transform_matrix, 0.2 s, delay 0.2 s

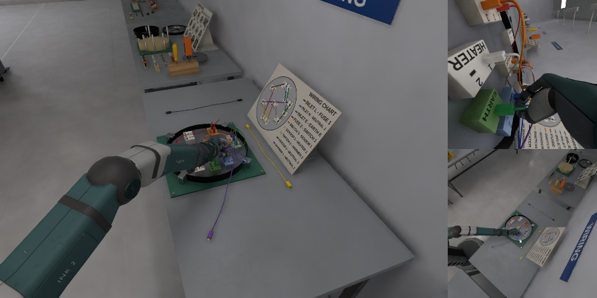R 782 -409 66, 25 -60 -76, 97 8 25, 0, tips 9 40 122, 20 59 126, 6 45 63. Base. Camera -17 -347 766, 76 -5 -65, -7 -100 0
matrix: 0.084 0.966 0.246 0.782 0.798 0.083 -0.597 -0.409 -0.597 0.246 -0.764 0.066; gripper: 0.000; thumb: 0.009 0.040 0.122; index: 0.020 0.059 0.126; middle: 0.006 0.045 0.063
base: 0.000 0.000 0.000

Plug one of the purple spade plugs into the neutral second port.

matrix: 0.074 0.968 0.240 0.782 0.802 0.085 -0.591 -0.409 -0.592 0.236 -0.770 0.063; thumb: 0.015 0.035 0.123; index: 0.016 0.058 0.124; middle: 0.006 0.046 0.070
